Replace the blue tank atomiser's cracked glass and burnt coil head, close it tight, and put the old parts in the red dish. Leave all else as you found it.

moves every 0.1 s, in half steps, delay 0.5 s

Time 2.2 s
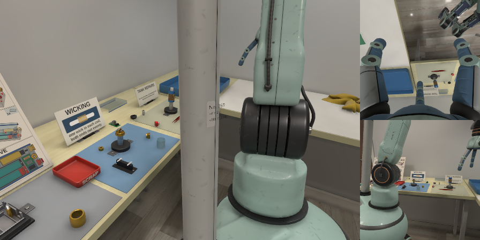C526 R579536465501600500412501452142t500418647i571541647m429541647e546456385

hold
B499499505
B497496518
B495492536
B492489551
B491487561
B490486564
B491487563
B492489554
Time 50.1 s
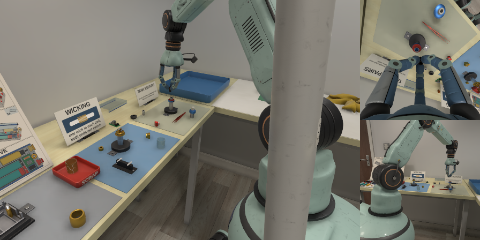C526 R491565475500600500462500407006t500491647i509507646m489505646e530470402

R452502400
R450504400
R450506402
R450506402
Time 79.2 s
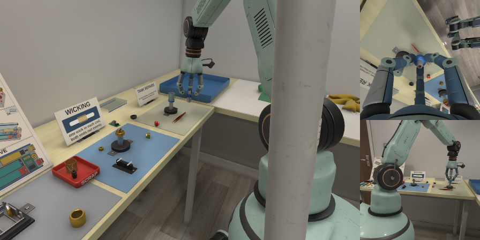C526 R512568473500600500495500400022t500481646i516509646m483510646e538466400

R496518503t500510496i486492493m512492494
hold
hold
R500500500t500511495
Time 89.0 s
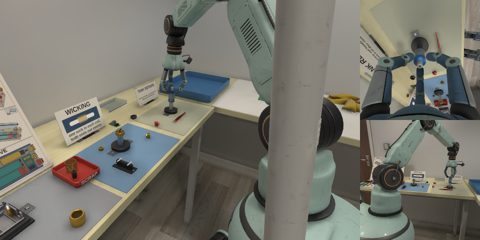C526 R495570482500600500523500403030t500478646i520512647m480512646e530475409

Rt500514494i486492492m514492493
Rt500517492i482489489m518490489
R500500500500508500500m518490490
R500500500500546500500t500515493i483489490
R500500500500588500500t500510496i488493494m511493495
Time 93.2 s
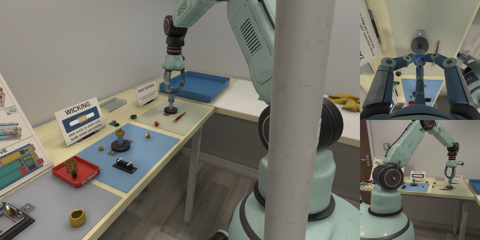C526 R495571482500600500561500421022t500481646i516509646m483509645e530475409

R500500500500386502500t500498500i502501500m499501500
R500500500500382500500t500498500i502501500
R500500500500382500500m499501501
R500500500500384502500
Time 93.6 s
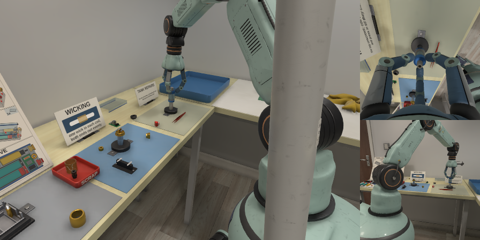C526 R495571482500600500571500429029t500477646i519511646m480511646e530475409

R500500500500382502500
R500500500500380502500
R500500500500382502500
R500500500502382500500
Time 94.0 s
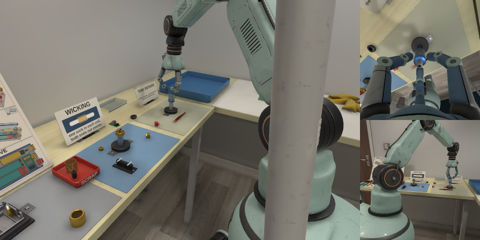C526 R495571482500600500600500507034t500475646i521513646m478512646e530475409

R500500500502382500500
R500500500500384500500
R500500500500382502500
R500500500500382502500
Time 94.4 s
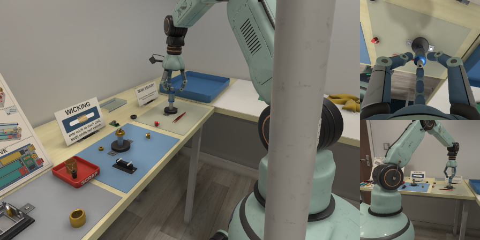C526 R495571482500600500558500582035t500474646i522513646m478513647e530475409

R500500500500382500500
R500500500500384500500
R500500500500382500500
R500500500500382500500
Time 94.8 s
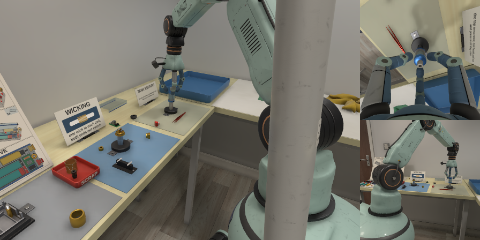C526 R495571482500600500473500596035t500474646i522513646m478513647e530475409

R500500500500380502500
R500500500500382502500
R500500500502382502500
R500500500502384502500
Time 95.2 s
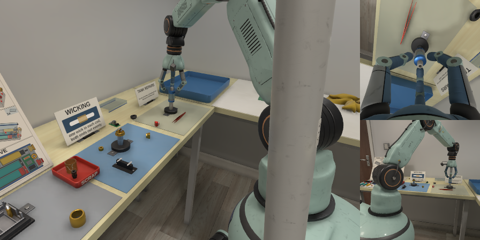C526 R495571482500600500408500540035t500474646i522513646m478513647e530475409

R500500500500384500500
R500500500500382500500
R500500500502382502500
R500500500502390502500
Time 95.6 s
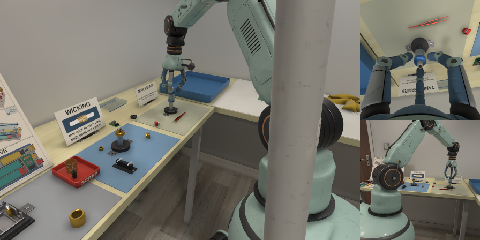C526 R495571482500600500412500452035t500474646i522513646m478513647e530475409

R500500500500430500500
R500500500500476500500
hold
hold
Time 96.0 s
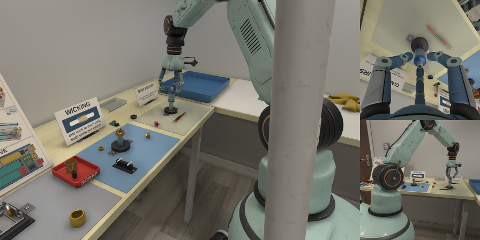C526 R495571482500600500481500402035t500474646i522513646m478513647e530475409

Rt500504500i496498500m504497500
hold
Rt500504500m505497500
Rt500504500i496498500m505498500
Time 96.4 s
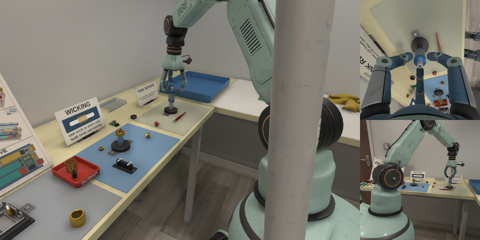C526 R495571482500600500523500403035t500474646i522513646m478513647e530475409

Rt500504500i496498500m505498500
Rt500499500i496498500m500500499
Rt500503499i497498499m505497498
Rt500509496i490494494m513493493
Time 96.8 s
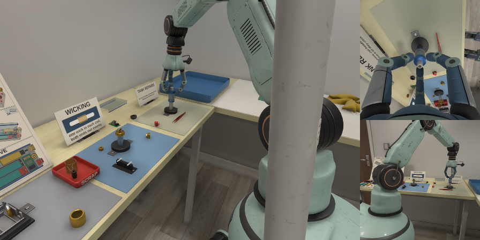C526 R495571482500600500523500403029t500478646i519511646m481511647e530475409

Rt500512495i488492493m516491492
hold
R500500500500508500500
R500500500500546500500m514492493
R500500500500588498500i488494494
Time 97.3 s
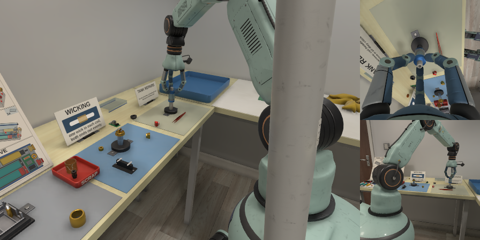C526 R495571482500600500523500403025t500479647i517510647m482510647e530475409

R500500500498608498500i486494493m514490492
R500500502498610500500t500512495i484493492m515489491
R502500502500610500500t500513494i483492491m517488490
R502500500500610498500t500514494i482491490m518488490
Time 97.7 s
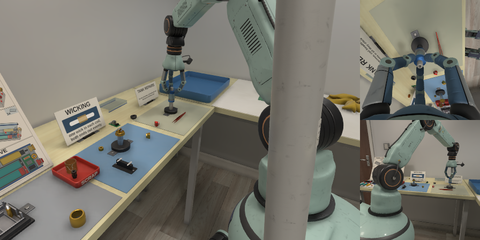C526 R495571482500600500516500401022t500481646i517509646m484510646e530475409

R500500500500612498500m518487489
R500500500500612498500
R500500500498612500500
R500500500498612500500
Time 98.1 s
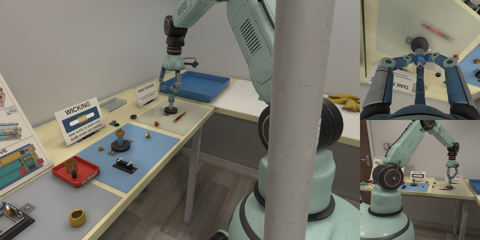C526 R495571482499600500433500425022t500481646i516509646m484510646e530475409

R502500500500610498500
R500500500500610498500
R500500500500612500500
R500500500500610500500
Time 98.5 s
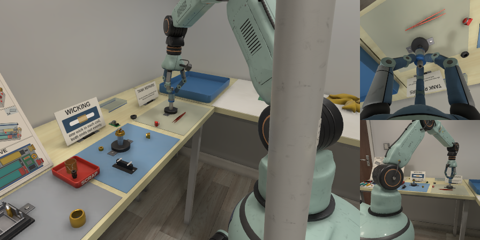C526 R495571482500600500400500490021t500481646i516509646m484510646e530475409

R500500500500610500500
R500500500498610500500
R502500500498612500500
R500500500500610498500
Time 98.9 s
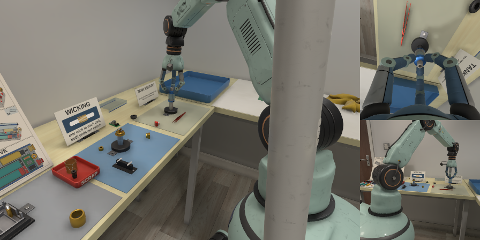C526 R495571482500600500426500567021t500481646i516509646m484510646e530475409

R500500500500610498500
R500500500500610500500
R500500500500610500500t500514493i481492490m517488490
R500500500500610500500
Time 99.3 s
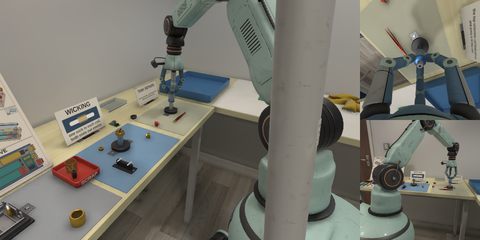C526 R495571482500600500500500600021t500481646i516509646m484510646e530475409

R500502500500612500500
R500500500500612498500
R500500500498612498500
R500502500500610500500
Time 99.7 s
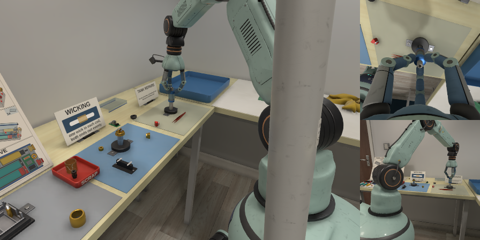C526 R495571482500600500574500567021t500481646i517509646m484509646e530475409

R500500500500610500500
R500500500500604498500
R500502500500566498500
hold
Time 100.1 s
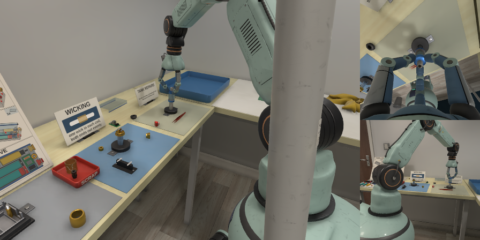C526 R495571482500600500599500489021t500481646i516510646m484509646e530475409

Rt500511495i485493492m514489492
Rt500509496i487494494m512491494
Rt500507497i490496496m509493496
Rt500503499i497498499m503498499
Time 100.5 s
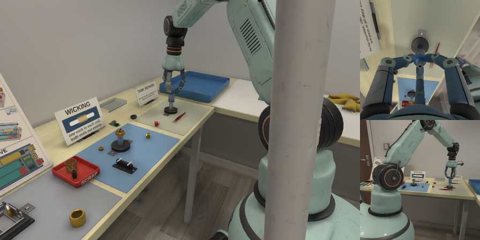C526 R495571482500600500564500423021t500481646i516510646m484509646e530475409

R500500500500498500500t500499500i501500500m500501500
R500500500500492500500t500497500i503502500m498502500
R500502500500482500500t500495500i504503500m496502500
R500502500500448500500t500495500i505503500m495503499
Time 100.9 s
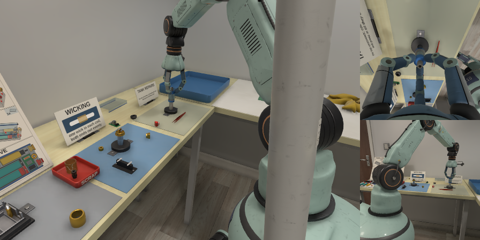C526 R495571482500600500561500421022t500481646i516510646m483509647e530475409

R500500500500414502500
R500498500500396502500i502501500
R500498500500394500500
R500500500500394500500
R500500502500394502500
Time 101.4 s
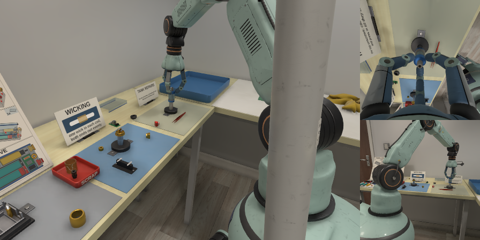C526 R495571482500600500566500425028t500478646i519511646m481511647e530475409

R500500502500394502500
R500500500500396502500
R500500500500394502500
R500498500502392500500
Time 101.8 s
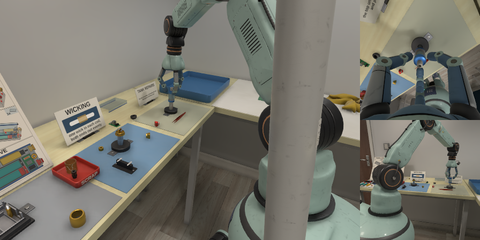C526 R495571482500600500599500488036t500474646i522513646m477513646e530475409

R500498500502394500500
R500500500500394500500
R500500500500394500500
R500500500500394502500
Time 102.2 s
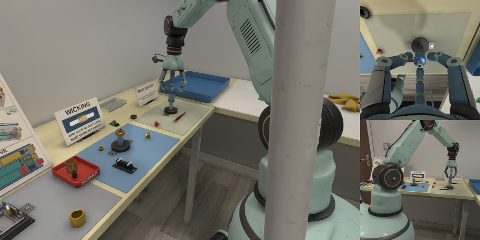C526 R495571482500600500578500562036t500474646i522513646m477513646e530475410

R500500500500394502500
R500500500500400500500
R500500500500440500500
R500500500500480500500
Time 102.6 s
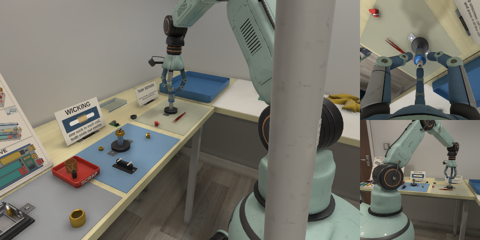C526 R495571482500600500509500600036t500474646i522513646m477513646e530475409

hold
R500500500500500500500
hold
Rt500505500i496498500m503498500
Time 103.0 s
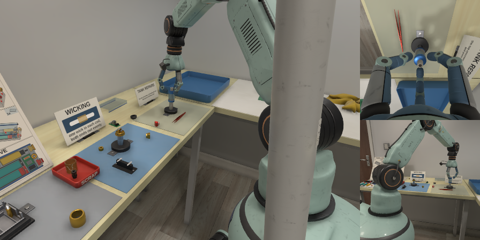C526 R495571482500600500432500573036t500474646i522513646m477513646e530475409

hold
Rt500505500i496498500m503498500
Rt500505500i496497500m503498500
Rt500505500i496497500m503498500
Rt500499500i500499500m503498500
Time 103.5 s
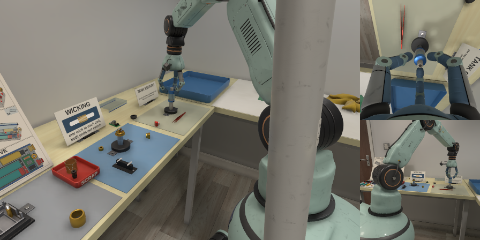C526 R495571482500600500429500571036t500474646i522513646m477513646e530475409

Rt500499500i501500500m504498501
Rt500503499i498498499m501500500
Rt500512495i486492493m511494494
Rt500519491i478487487m519489488
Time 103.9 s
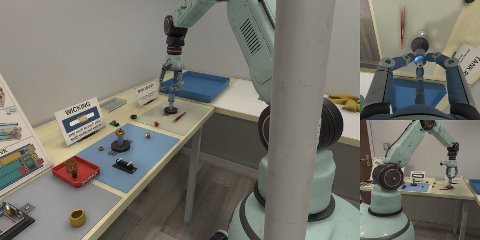C526 R495571482500600500429500571027t500480647i518511647m481511646e530475409

R500500500500506500500t500518491i478487487m520489488
R500500500500538500500
R500498500500574500500m519490489
R500498500500592498500t500518491i477487486m519488488
R500500500500594498500
R500500500500594500500t500520490i474487484m521486486
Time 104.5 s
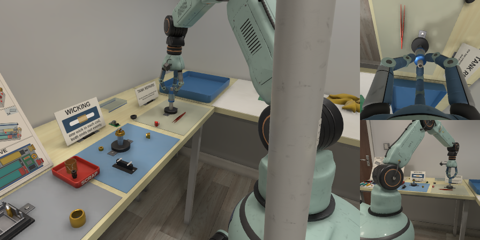C526 R495571482500600500429500571022t500481646i517510646m483509646e530475409

R500498500500594500500t500522488i471486482m523484484
R500500500500594500500t500523487i470486480m524483482
R500500502500588500500m524483483
R500498502500568500500i471486481
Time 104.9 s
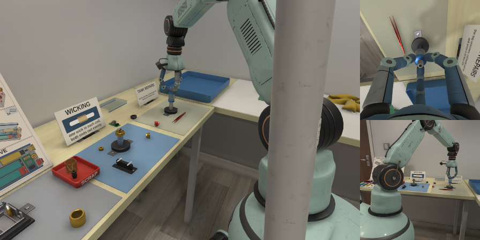C526 R495571482500600500468500595021t500482646i518509646m485510645e530475409

R500498500500550500500
R500500500500538500500
R502500500500536500500t500521489i475487484m523486485
R502498502500536498500t500517492i480489488m518489489
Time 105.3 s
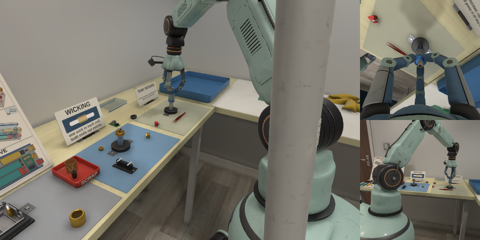C526 R495571482500600500538500593021t500482646i517509646m484510645e530475409

R500498502500538498500t500518491i478489487m519489488
R500500500500536500500t500521489i475488485m521487486
R502500500500536500500t500523488i473487483m524485484
R502498500500536500500t500521489i474487484m522485485
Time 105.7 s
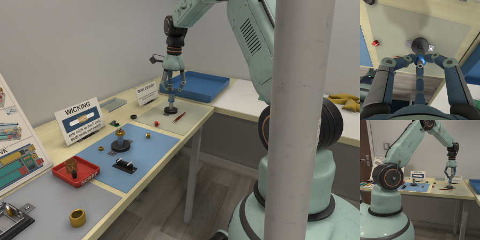C526 R495571482500600500573500569021t500482646i516510646m484509645e530475409

R502498502500536500500t500518491i477490487m518488489
R502500502500538500500t500520490i475488485m521486487
R500500500500538500500t500523488i472487483m524485484
R502498500498536500500t500524487i471486481m525484482
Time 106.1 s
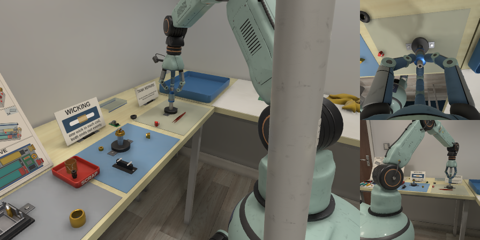C526 R495571482500600500589500546021t500482646i516509646m484510646e530475409

R502498500498536498500i471487481
R502500502500538498500m524482483
R502500502500536500500i470488481m523482483
R502498500500526500500
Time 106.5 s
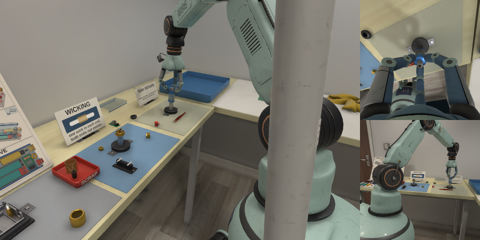C526 R495571482500600500599500516021t500482646i516509646m484510646e530475409

R502500500500516500500
R502500500500514500500i469490481m522480483
R502498500500514500500
R502498502500512498500
